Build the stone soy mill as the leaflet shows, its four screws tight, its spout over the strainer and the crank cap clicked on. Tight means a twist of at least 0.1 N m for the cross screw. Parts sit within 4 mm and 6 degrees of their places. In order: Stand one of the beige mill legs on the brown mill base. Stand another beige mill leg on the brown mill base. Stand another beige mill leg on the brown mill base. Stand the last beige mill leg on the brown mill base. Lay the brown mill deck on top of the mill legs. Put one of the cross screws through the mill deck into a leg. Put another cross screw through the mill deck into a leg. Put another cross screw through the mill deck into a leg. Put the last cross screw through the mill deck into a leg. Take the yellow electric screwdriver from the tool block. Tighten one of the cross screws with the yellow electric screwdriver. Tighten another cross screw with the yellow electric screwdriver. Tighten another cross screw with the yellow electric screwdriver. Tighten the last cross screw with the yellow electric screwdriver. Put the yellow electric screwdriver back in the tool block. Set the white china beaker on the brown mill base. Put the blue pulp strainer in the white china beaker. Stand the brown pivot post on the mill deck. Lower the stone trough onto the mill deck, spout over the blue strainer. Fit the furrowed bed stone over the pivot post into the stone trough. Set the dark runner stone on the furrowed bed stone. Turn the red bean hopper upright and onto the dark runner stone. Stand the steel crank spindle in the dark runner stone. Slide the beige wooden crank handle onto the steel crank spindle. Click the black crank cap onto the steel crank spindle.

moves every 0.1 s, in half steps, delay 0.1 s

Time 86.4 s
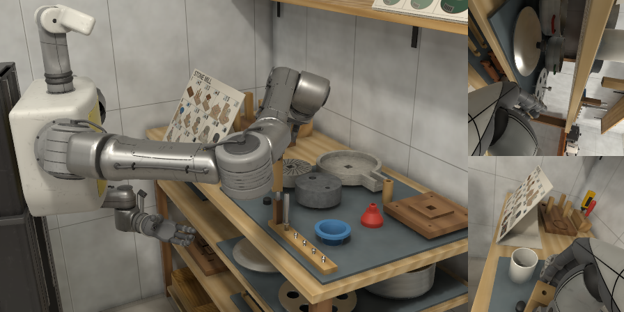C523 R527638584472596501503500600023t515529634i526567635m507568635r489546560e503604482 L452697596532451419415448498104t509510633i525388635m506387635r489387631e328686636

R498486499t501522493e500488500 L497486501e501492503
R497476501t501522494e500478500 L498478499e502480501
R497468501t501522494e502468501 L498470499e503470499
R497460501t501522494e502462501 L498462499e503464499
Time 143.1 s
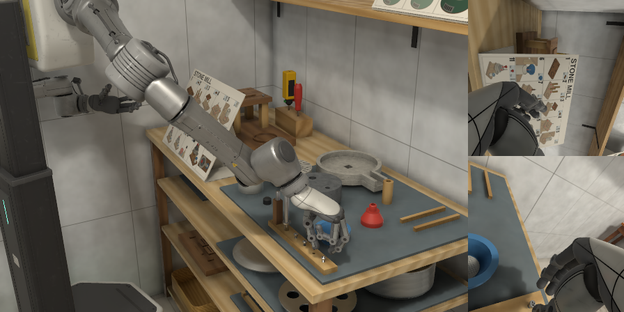C523 R547667514500600500594500465020t516532634i525569635m507569636r489544571e450567525 L405625702569451448428448454104t509510633i525388635m506387635r489387631e278615673

hold
R498514502
R498530502t500501500m500497499
R498534500t501504500i500496500m500494499
R500528502m500495500
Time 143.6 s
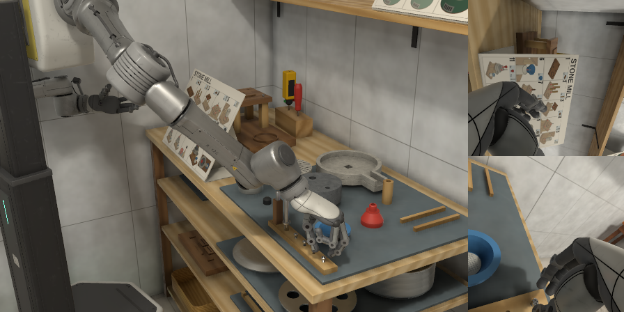C523 R547671514500600500594500465020t516533634i525569635m507569636r489544571e450570526 L405625702569451448428448454104t509510633i525388635m506387635r489387631e278615673

R498518500t501504500m500496500
R498506500t501504500i500496500m500496500
Ri500496500m500495500
Rt501504500i500496500m500495500
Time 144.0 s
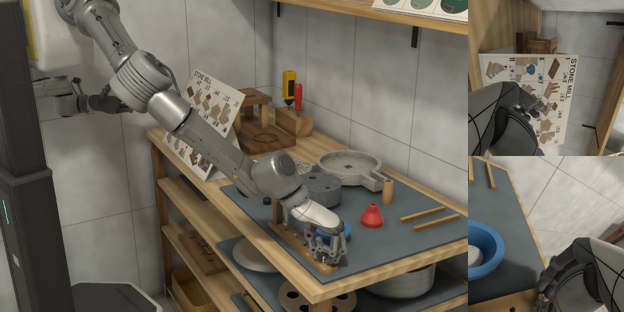C523 R547675513500600500594500465010t516537634i525565635m507563635r489544571e451574528 L405625702569451448428448454104t509510633i525388635m506387635r489387631e278615673

Rt501504500i500496500m500495500
Rt501504500i500496500m500495500
Rt500501500i500499500m500499500
Rt500504498m499500499r500500499
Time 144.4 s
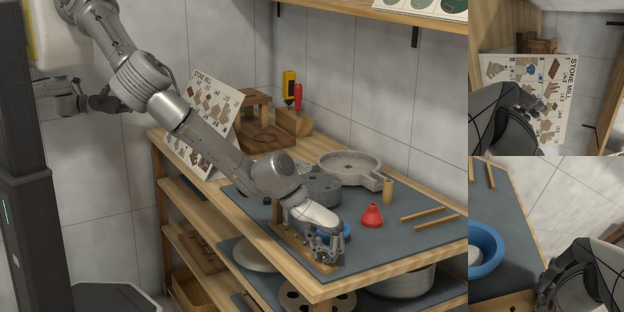C523 R547675513500600500594500465003t517539635i526560636m507556636r489544571e451574528 L405625702569451448428448454104t509510633i525388635m506387635r489387631e278615673

Rr500500497
Rt501506498i500497499m500498499
R498494502r500500497
R498472504t500505500
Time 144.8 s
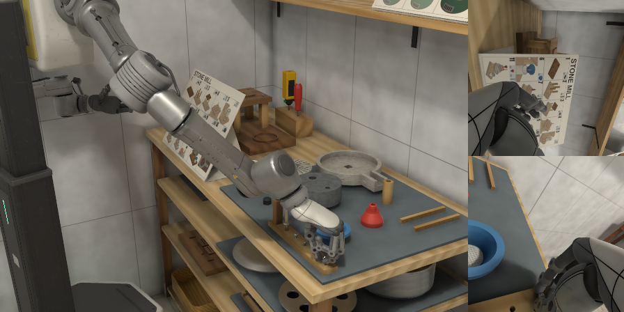C523 R547675513500600500594500465002t517540634i526561635m507557635r489544568e451574528 L405625702569451448428448454104t509510633i525388635m506387635r489387631e278615672

R499446510500498500500
R501430534500494500500t500504499i499496499r500501499
R501428562500490500500
R503438586500486502500
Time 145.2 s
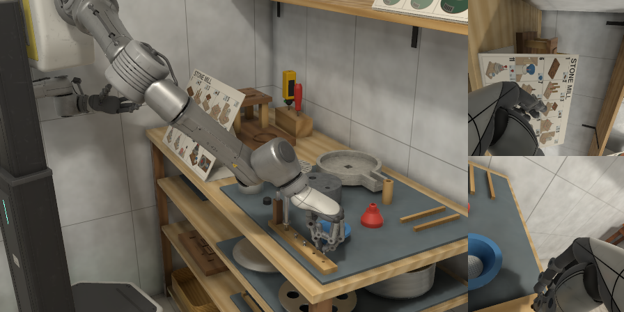C523 R548666516500600500594500467001t517541635i526561636m507556635r489544567e450566525 L405625702569451448428448454104t509510633i525388635m506387635r489387631e278615673

R504452602500482502500e518454497
R507464610500478500500e520466502
R505472612500476500500e521478506
R503476612502474502500
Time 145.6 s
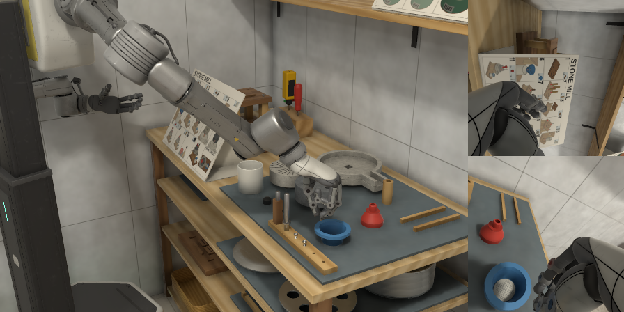C523 R549655539501600499598499481001t517541634i526560636m507556635r489545566e452556523 L405625702569451448428448454104t509510633i525388635m506387635r489387631e278615673

R501476614502474502500
R499478612502474500500
R497480613500472500500
R498480615502472500500
